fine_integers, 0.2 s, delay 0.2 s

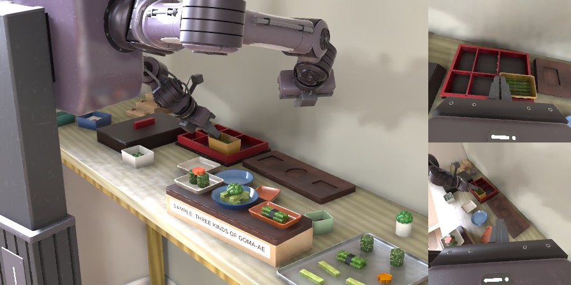R 376 -348 265, 53 55 -64, 72 -70 0, 0. L 517 30 63, 69 -14 -71, -15 -99 6, 2. Base. Camera -832 -1171 733, 70 62 -36, 66 -75 -3
37558,-34762,26477,-23796,-10120,-11109,0,51715,3005,6257,28037,-1760,11463,181,0,0,0

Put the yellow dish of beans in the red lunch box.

37575,-34776,26469,-23812,-10131,-11093,20,51718,2960,4708,28086,-1764,11384,13,2,4,-3
